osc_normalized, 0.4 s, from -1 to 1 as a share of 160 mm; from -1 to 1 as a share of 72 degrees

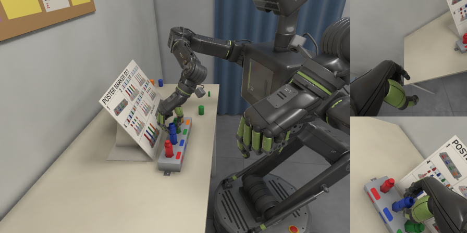R 452 34 110, 0 0 -100, 100 4 0, 20, tips 14 29 124, 24 65 125, 6 63 125, -10 43 56, -22 42 51. L 340 431 301, 0 0 -100, -100 9 0, 27, tips 15 -17 125, 15 -75 125, 6 -44 74, -10 -41 66, -21 -39 59. Base. Camera 544 728 599, -13 -84 -53, -98 20 -8

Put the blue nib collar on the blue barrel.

[0.004, 0.006, 0.006, 0.006, -0.004, -0.595, 0.89, 0.000, 0.000, 0.000, 0.000, 0.000, 0.000, 0.000, 0.000, 0.000, 0.000, 0.000, 0.000, 0.000, 0.000, 0.000, -0.001, 0.002, 0.000, 0.000, 0.000, 0.000, 0.43, 0.000, 0.000, 0.000, 0.000, 0.000, 0.000, 0.000, 0.000, 0.000, 0.000, 0.000, 0.000, 0.000, 0.000, 0.000, 0.000, 0.000, 0.000]
